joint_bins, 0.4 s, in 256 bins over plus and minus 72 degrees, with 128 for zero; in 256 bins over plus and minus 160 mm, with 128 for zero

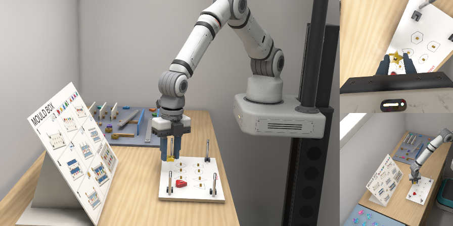R joints -53 51 83 0 46 -67, 436 502 67, 0 0 -100, -86 -51 0, 33. Torso joints 586. Base. Camera 431 1720 537, 1 -96 -27, -100 -2 4

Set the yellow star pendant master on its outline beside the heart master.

121 135 122 128 127 129 0 128 128 128 128
